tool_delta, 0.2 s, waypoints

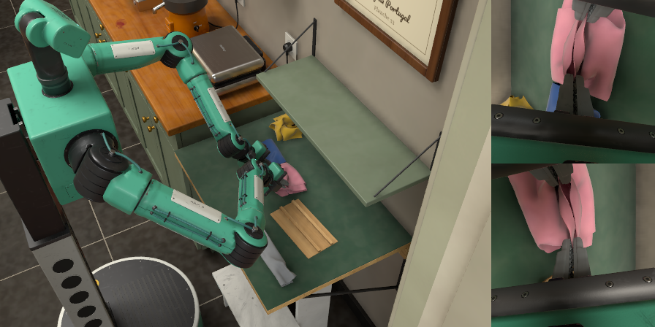R 58 1453 1279, 52 75 42, 68 -66 33, 3. L 19 1451 1356, 65 75 16, -67 66 -34, 2. Base. Camera 1504, -4 72 69, 100 5 0

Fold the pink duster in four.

R503515482500500500497 L502484481500500500498
